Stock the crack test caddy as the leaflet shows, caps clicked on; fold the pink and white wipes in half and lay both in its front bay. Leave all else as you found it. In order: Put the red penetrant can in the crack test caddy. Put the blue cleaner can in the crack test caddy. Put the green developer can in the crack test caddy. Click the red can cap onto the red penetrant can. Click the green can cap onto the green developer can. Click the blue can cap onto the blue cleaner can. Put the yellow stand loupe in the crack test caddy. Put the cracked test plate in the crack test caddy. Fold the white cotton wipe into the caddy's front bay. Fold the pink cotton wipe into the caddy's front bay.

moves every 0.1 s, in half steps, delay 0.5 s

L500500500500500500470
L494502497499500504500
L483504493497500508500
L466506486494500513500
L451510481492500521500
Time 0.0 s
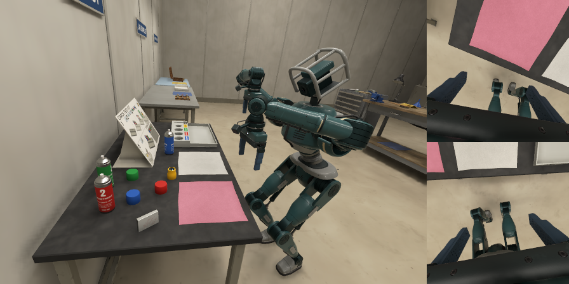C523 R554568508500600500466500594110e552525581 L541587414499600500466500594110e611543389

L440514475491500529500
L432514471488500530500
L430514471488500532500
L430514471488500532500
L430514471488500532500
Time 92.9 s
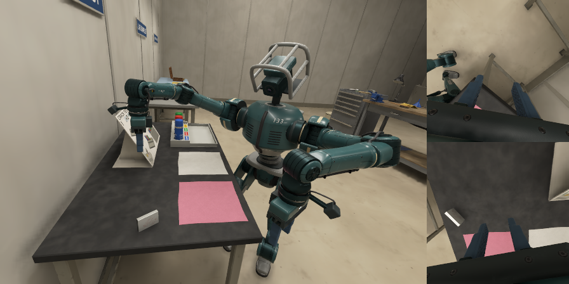C523 R443584407500600500465500594038e470541474 L562603341499600501429500430054e632548376

B500504532
B501503525
B501503518
B500502511
hold
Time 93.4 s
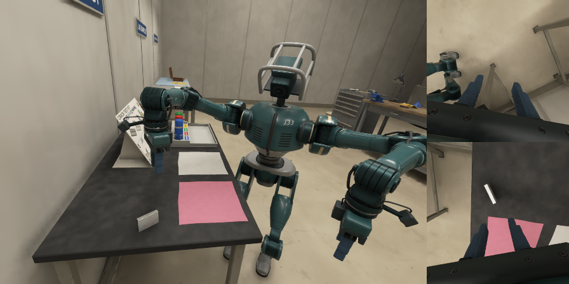C523 R466584378500600500447500585038e478541450 L595603337499600500444500417054e656548384

hold
hold
hold
hold
hold
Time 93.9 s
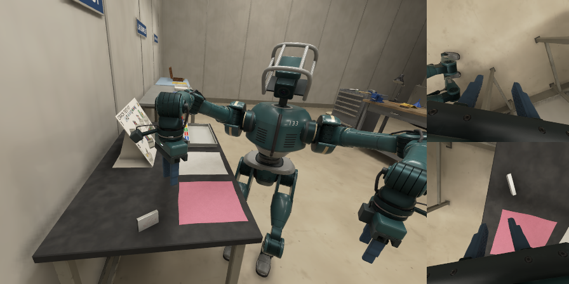C523 R476584369500600500441500581038e482541443 L608603337499600500450500413054e663548388

R490516500500498500500
R480536500500494500500
R465562502500488500500
R455580502500486500500
R451588503500486500500
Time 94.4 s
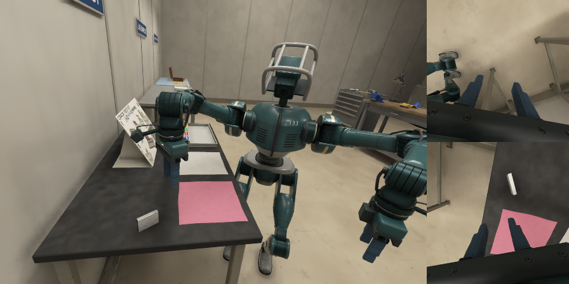C523 R476584369500600500441500581038e482541443 L608603337500600500450500413054e663548388

R453584502500484500500
R461566501500488500500
R473546501500492500500
R486522501
hold
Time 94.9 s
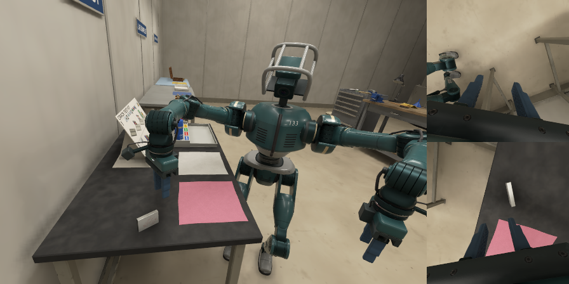C523 R466601370500600500433500574038e477549444 L608603337500600500450500413054e663548388

hold
hold
R493514507500506502500
R483530515500510502500
R481546515500510500500
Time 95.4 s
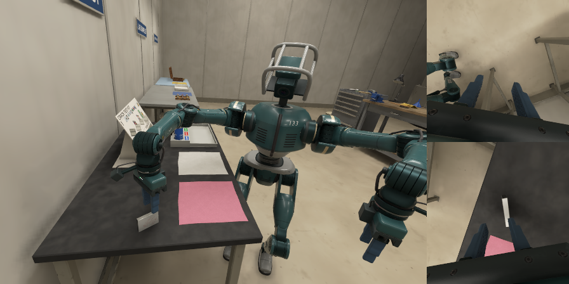C523 R460612370501600500428500570038e475555444 L608603337500600500450500413054e663548388

R486556512500508500500
R493554505500506500500
R498544502
R500524500
hold
hold
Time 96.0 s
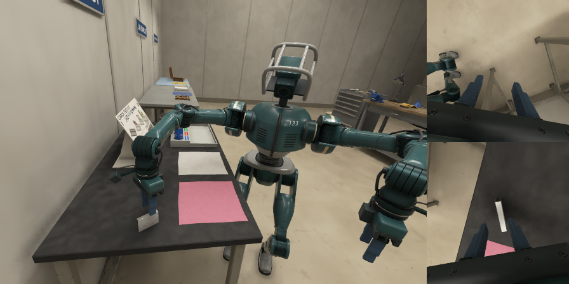C523 R457619373500600500433500574038e472559447 L608603337500600500450500413054e663548388

R500498500500500500462
hold
hold
R500500500
hold
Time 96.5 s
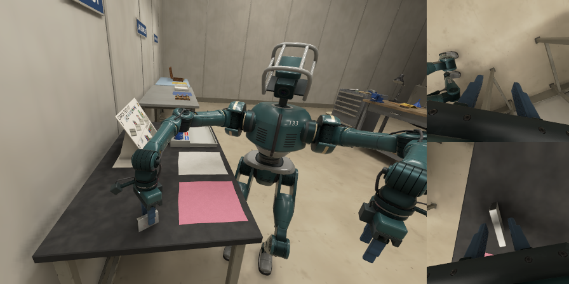C523 R457627374500600500434500575038e472561447 L608603337500600500450500413054e663548388

hold
hold
hold
R500482502500498500500 L500510500
R497460506500496500500 L500522500
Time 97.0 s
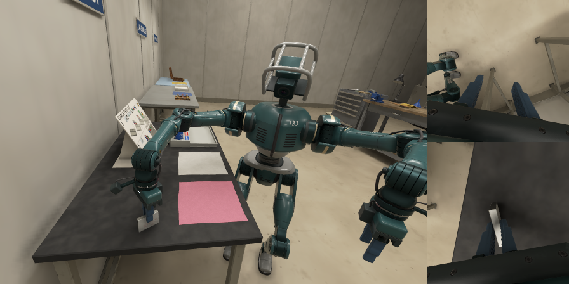C523 R456626374500600500434500575012e472561447 L608603337500600500450500413054e663548388

R491432515500492500500e493464517 L502536500
R487412524500486500500e489454526 L502542500
R482400531500482500500e488452532 L500536500
R479398537500480500500 L500526502
R479398539500478500500 L500514500
R479396539502478500500 L500504500
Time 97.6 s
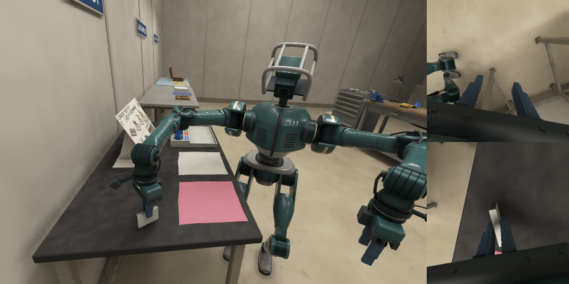C523 R456618375500600500432500573011e471557449 L608607337500600500450500413054e663550388

R479400537502478500500
R479408535500480500500
R485430528500484500500
R491454519500490500500
R497476508502494500500
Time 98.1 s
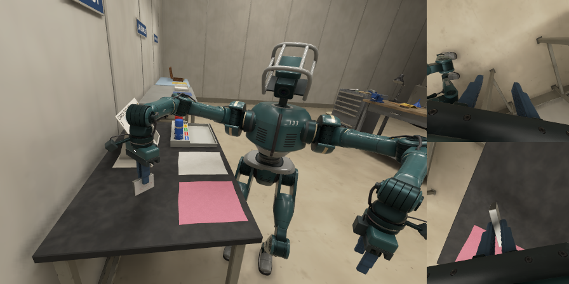C523 R450591385500600500419500559011e468546457 L608613337500600500450500413054e663552387

hold
R500500500500500500500
hold
hold
R500498498
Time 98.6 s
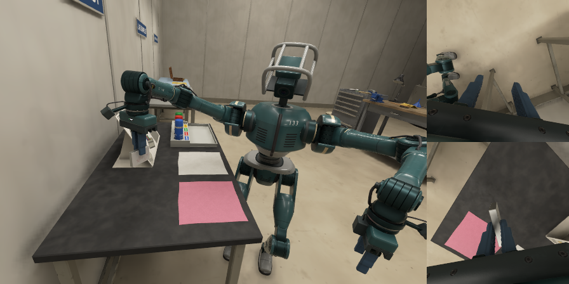C523 R447574391500600500412500548011e469540460 L608613337500600500450500413054e663552387

hold
B499499497
B495497490
B488493480
B482489469
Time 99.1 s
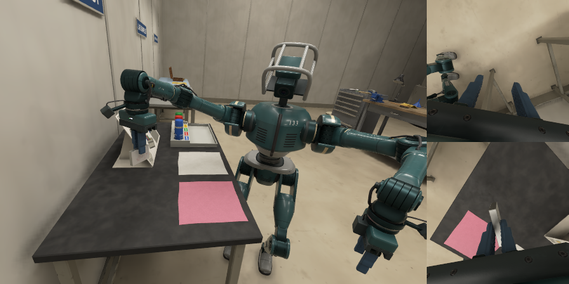C523 R447574391500600500412500548011e469540460 L608613337500600500450500413054e663552387

B476486459
B471484450
B466481442
B462479435
B459478429
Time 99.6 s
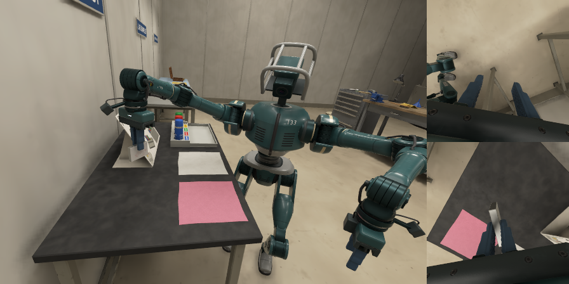C523 R441574404500600500415500553011e466540471 L598613341500600501445500416054e656552388

B456477425
B455476422
B454475420
B454475421
B454476422
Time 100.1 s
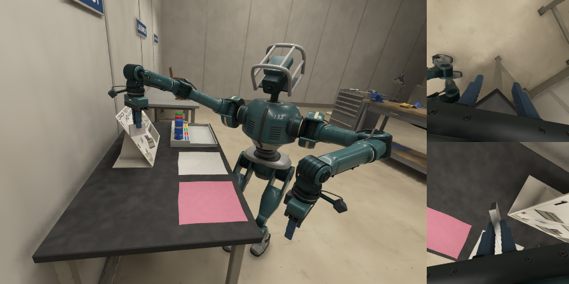C523 R422574461500600500429501570011e463540521 L562613365500600501428500431054e629552397

B456477425
B459478430
B463480436
B467482442
B472484451
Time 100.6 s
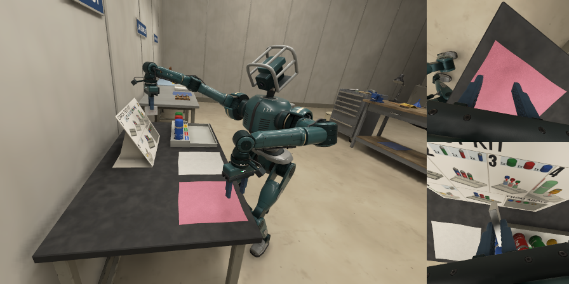C523 R419574540500600499453501588011e475540585 L524613406500600500411500455054e598552418

B478486461
B483490470
L500502498500500500500 B489494480
B495497491
hold
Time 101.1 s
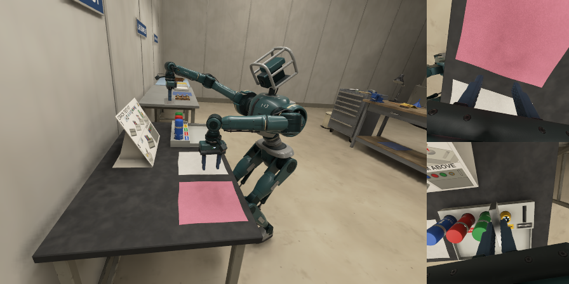C523 R433574600500600499475501597011e498540631 L504613446500600500403500477054e579552439

hold
hold
hold
hold
hold
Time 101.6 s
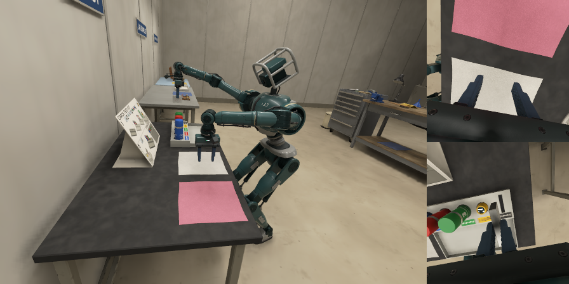C523 R439574616500600499481501598011e506540642 L500613457500600500401500483054e574552446

R502512502
R501530504
R501552506500502500500
R501568504
R501582504
R501588504
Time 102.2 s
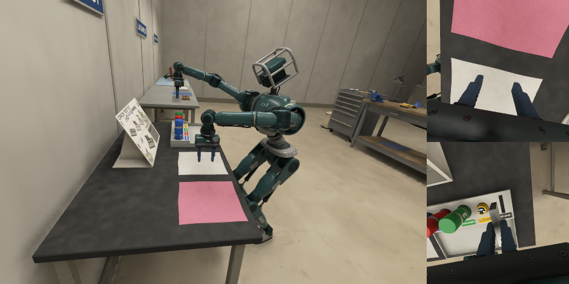C523 R439575615500600500481500598011e506540643 L500613457500600500401500483054e574552446

R503584507500502500500
R503574507
R501556504
R501538504
R502518502
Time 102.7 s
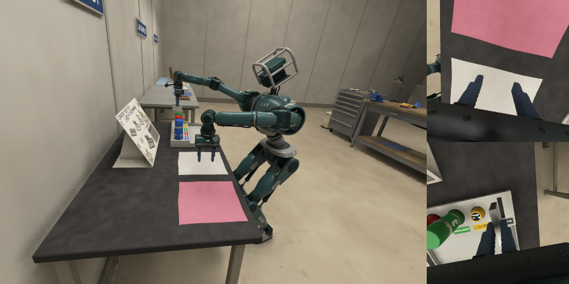C523 R439594617500600500482500598011e506548650 L500613457500600500401500483054e574552446

hold
hold
hold
hold
R506512503500502500500
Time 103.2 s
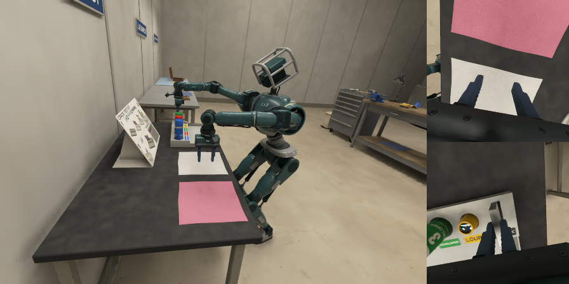C523 R440608618500600500482500598011e506554653 L500613457500600500401500483054e574552446

R509522506
R507526505
R504520501e500500502
R502512500
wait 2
R502504502
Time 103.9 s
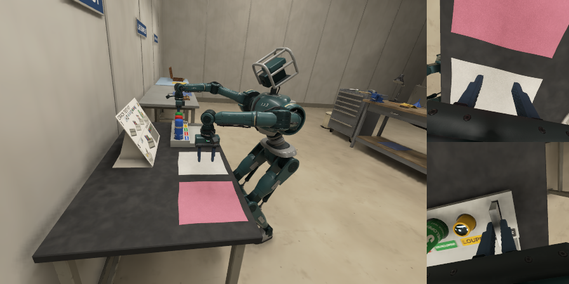C523 R441612619500600500483500599011e507555655 L500613457500600500401500483054e574552446

R502510502
R500512502
R500512500
R500510500
R500510500
hold
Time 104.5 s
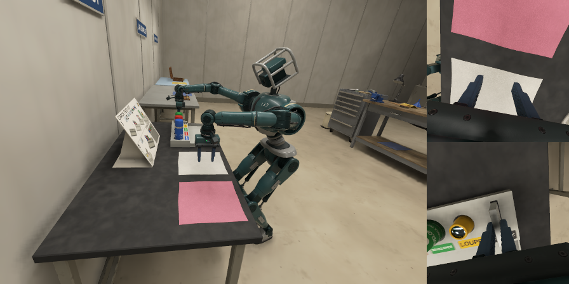C523 R442614619500600500483500599011e507555656 L500613457500600500401500483054e574552446

R500502500
hold
hold
R500506500
R500514500
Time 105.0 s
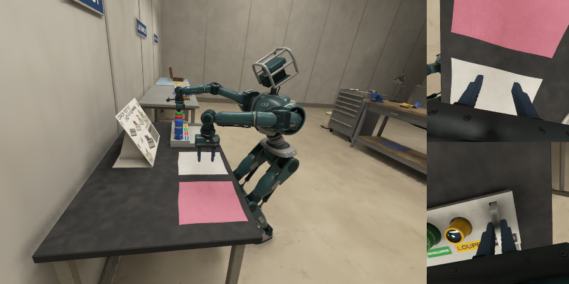C523 R442617619500600500483500599011e507556656 L500613457500600500401500483054e574552446

R500516500
R500516500500500500515
hold
R500510500
hold
hold
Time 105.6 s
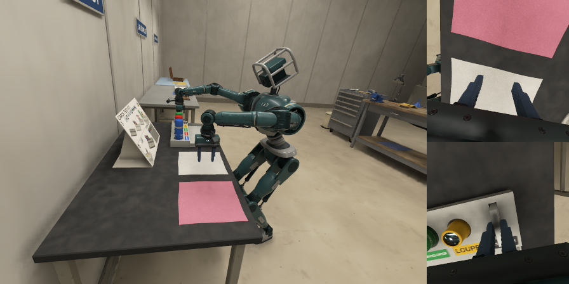C523 R442620619500600500483500599011e507557656 L500613457500600500401500483054e574552446

hold
hold
R500482500 L498500512500502500500
R502464498500502500528 L496500520500504500500
R514446490500506500500 L497500516
R530438479500514498500
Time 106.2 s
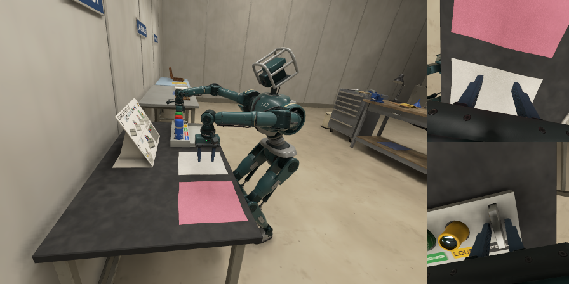C523 R442621619500600500483500599026e507558656 L500613457500600500401500483054e574552446

R551448465498524498500
R568468451498532500500 L500500500
R574486449500536500500e515484517
R573498444500536498500e511482508
R566506439498536498500
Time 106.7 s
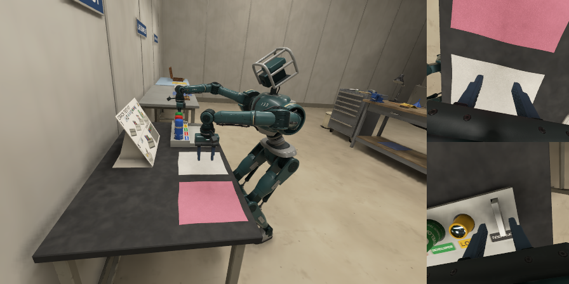C523 R445610617500600500489500599049e508554657 L500613460500600500401500485054e573552447

R557508433498536498500
R546506425498536498500
R539506420500536498500
R534508417500536498500
R530508414498536498500
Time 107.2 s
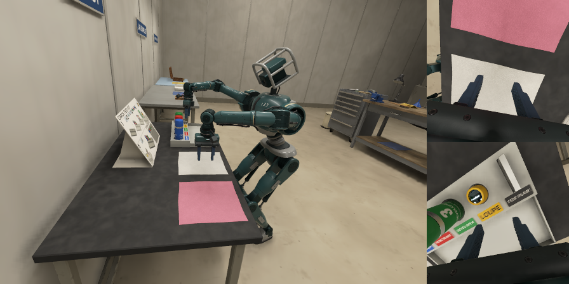C523 R463607603500600500520500598054e511550660 L500613460500600500401500485054e573552447

R528508412498536500500e479480435
R526506411498536500500
R526506413500536500500
R526506413500536500500
R526506411498536500500
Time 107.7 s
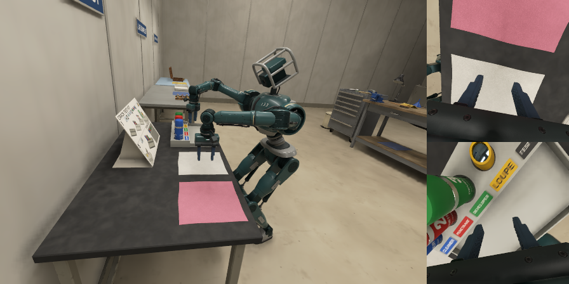C523 R473608581501600500552499585054e506547648 L500613460500600500401500485054e573552447

R526506411498536500500
R526506413500536500500
R526506413500536500500e503492417
R526508413498536500500e507494418
R526506413498536500500
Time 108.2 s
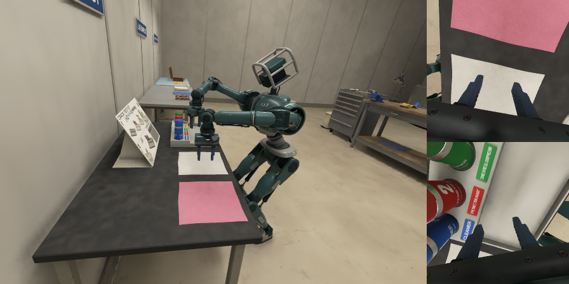C523 R480610557500600500577499563054e501544628 L500613460500600500401500485054e573552447

R525506417498532500500
R522506425500530500500
R517504442500524500500
R511502461498516502500
R506502481
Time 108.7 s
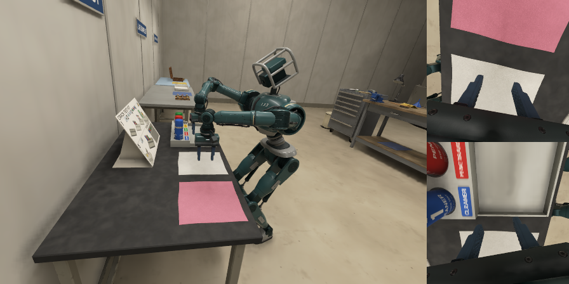C523 R487612533501600500594499533054e502543605 L500613460500600500401500485054e573552447

R501500494500502500500
R500500500
hold
R500502500 L500502500
R498514498 L498514502
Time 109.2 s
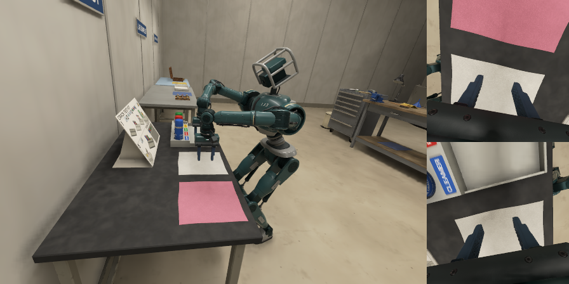C523 R491613519500600500599500515054e504545592 L500613460500600500401500485054e573552447

R499532494 L498530502
R498550489 L495548503
R498562487 L495558503
R498564487498500502500 L495558503
R500556490 L495548503
R501540494 L498536502
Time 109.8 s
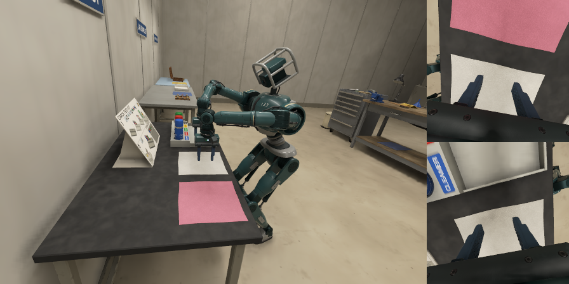C523 R491615519501600500599499515054e504547591 L500615460500600500401500485054e573554447

R498530498 L500528500
R498524500 L500522500
R500520500 L500520500
R500512500 L500512500
hold
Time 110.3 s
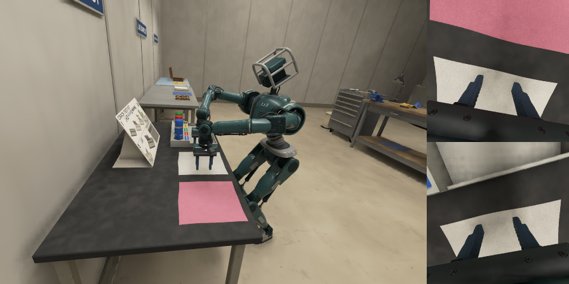C523 R491630516500600499599500515054e504555587 L498629461500600500401500485054e570560447

R500512500502498500460 L500512500500500500490
R500512500502498500490 L500512500500500500490
R500512500500500500490 L500512500500500498490
R496510499500500502490 L498512500500502498490
R496510499500500502490 L500512500500502500490
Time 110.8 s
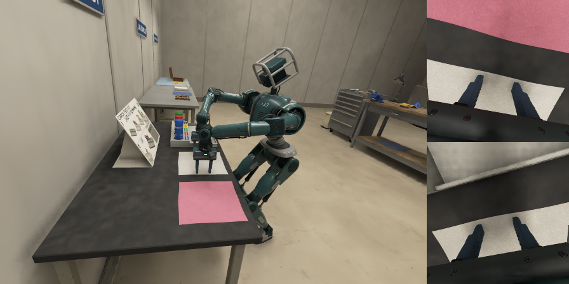C523 R490634516500600499599500515054e504557586 L498632461500600500401500485053e570561447

R496510499500500502490 L502512500500500500490
R496510499500500502490 L500512498500500498490
R494510499500500502490 L498512498500500498490
R494510501500500502490 L500512498500500500490
R494510501500500502490 L502512498500500500492
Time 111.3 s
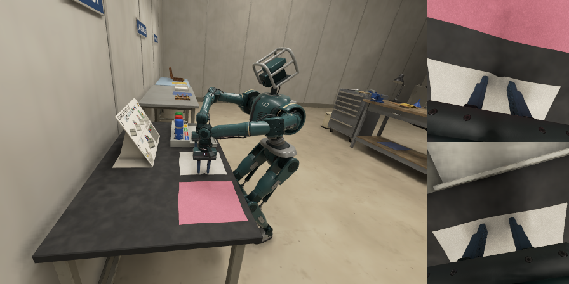C523 R491634516501600500599499516036e504557586 L498632461499600499401499485031e570561447

R494510501500500502491 L500512498502500498494
R494510501500500500492
hold
R496510499502500502495
hold
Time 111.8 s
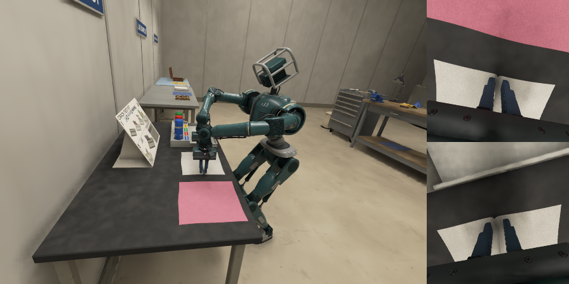C523 R491634516500600499599500516016e504557586 L498632461499600499401499485009e570561447

R496510499500500500500
hold
hold
hold
hold
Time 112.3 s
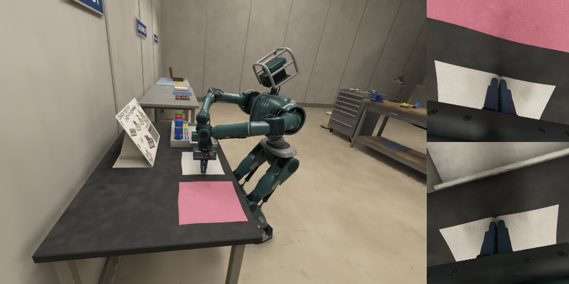C523 R491634516500600500599500516002e504557586 L498632461500600500401500485003e570561447

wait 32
R496494501 L500496500
R496476501 L500476500
R500446500e505464505 L498446500500500500495
R504426501 L500426500
R502418500 L500418500e508458503
R500418502 L500418500
R500418502 L500416500
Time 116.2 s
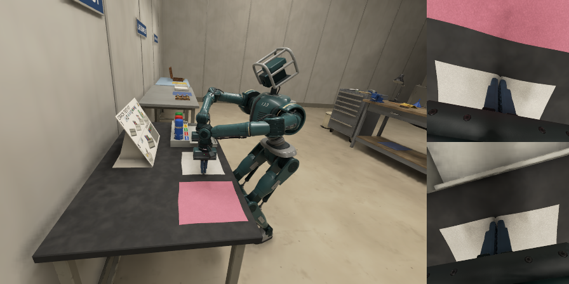C523 R490633516500600500599500515002e504556587 L498632461500600500401500485002e570560447

R500418502 L498416500
R499420506 L499420506500498500500
R493422515502498500500 L499424514498496500500
R486434534500492500500 L499434536498494500500
R478450555500488500500 L499450559500490500500
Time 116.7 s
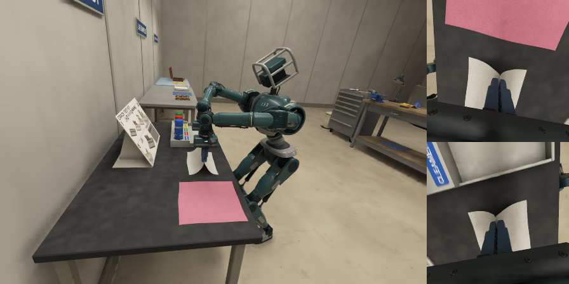C523 R491613516500600499599500516002e506544589 L498611461500600500401500485002e572551448

R471472570500486500500 L498470575500486500500e486474522
R468488573502484500500 L497488581500484500500e481478525
R468498577502484500500 L499498583500482500500e479484525
R468500575502484500500 L499500585500484500500e477486526
R468500575500484500500 L498500587500484500500e474486530
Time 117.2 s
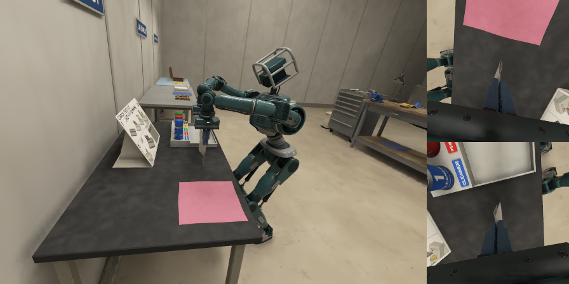C523 R488593521500600499598500519002e507536596 L498591467500600500402499482002e571542452

R468502575500484500500 L498500587502484500500e472488533
R468502575502484500500 L498502587502484500500e471488537
R468500575502484500500 L496502587500484500500
R468500573502484500500e504504556 L499500585500484500500
R471500568500484500500e507504552 L497500581500484500500
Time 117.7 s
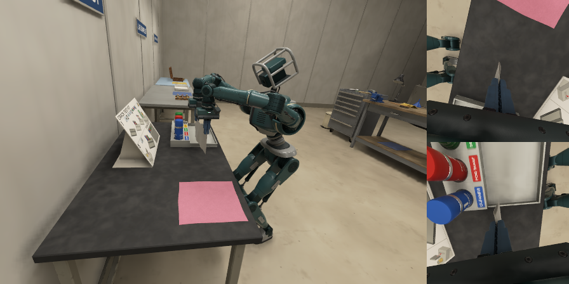C523 R480590541500600500594500534002e503536615 L498588489499600499406499467002e565537459

R478500555500488500500 L498500565500488500500
R483500540502492500500 L499500549500492500500
R490500521502496500500 L500500524502494500500
hold
hold
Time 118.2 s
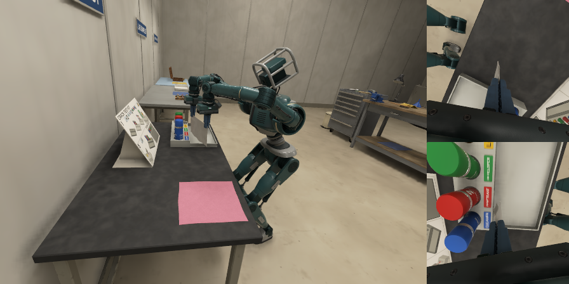C523 R472590562500600500588500547002e504538631 L498588513500600499412499453002e558534470

hold
hold
hold
hold
hold
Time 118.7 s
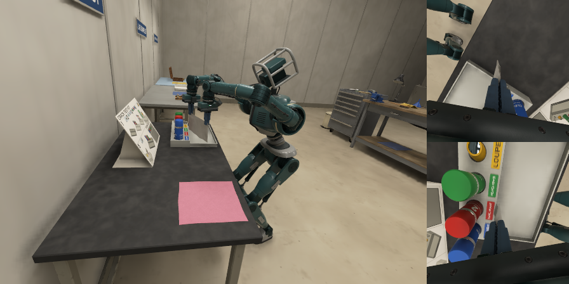C523 R469590569500600500585500552002e504539635 L497588522500600500415500448002e556534474

hold
B500500493
B500500479
B499500462
B499500448
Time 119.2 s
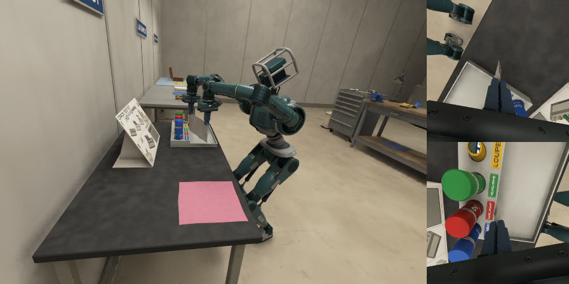C523 R469590569500600500585500552002e504539635 L497589521500600500415500448002e556534474

B498500438
B498499434
B498499435
B499500439
B499500450
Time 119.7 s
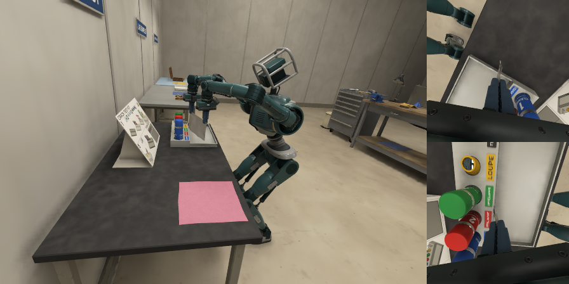C523 R470590583500600500590500543002e512539645 L494589533500600500410500457002e547534480

B499500464
B500500482
hold
hold
hold
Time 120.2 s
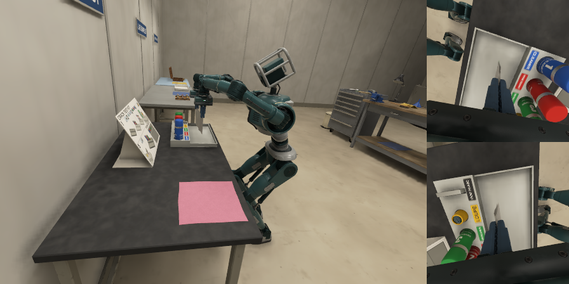C523 R478590614500600500598500521002e533539665 L489589560500600500402500479002e529534496

hold
L500500500
hold
hold
R500500500
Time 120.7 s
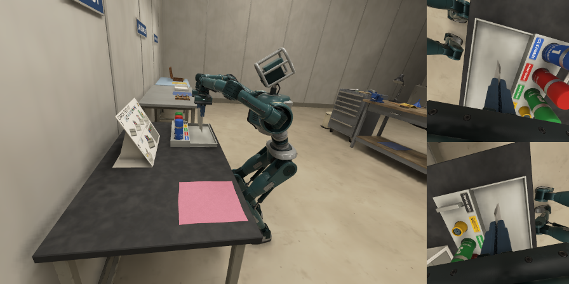C523 R479590618500600500598500518002e536539667 L489589564500600500402500482002e526534498

L500500500
hold
hold
hold
hold
